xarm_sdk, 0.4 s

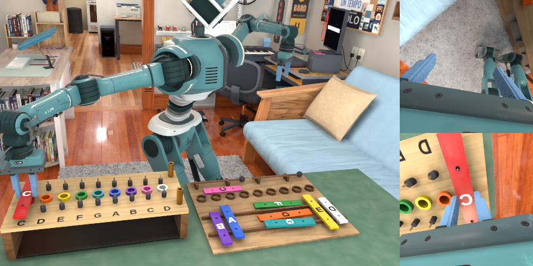R -34 -785 137, 0 1 -100, -71 -71 -1, 29. L 283 387 294, 0 0 -100, 0 -100 0, 110. Base. Camera 755 -1245 704, -44 80 -41, 86 51 6
right.set_servo_cartesian([-34.0, -785.1, 137.3, -179.7, 0.4, -44.9])
right.set_gripper_position(227)
left.set_servo_cartesian([282.6, 386.6, 294.0, 180.0, 0.0, 0.0])
left.set_gripper_position(850)
base.move(0.0, 0.0, 0.0)

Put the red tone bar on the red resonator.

right.set_servo_cartesian([-34.1, -784.2, 136.3, -179.7, 0.5, -44.8])
right.set_gripper_position(164)
left.set_servo_cartesian([282.5, 386.7, 294.0, 180.0, 0.0, 0.0])
base.move(-0.1, 0.0, 0.0)
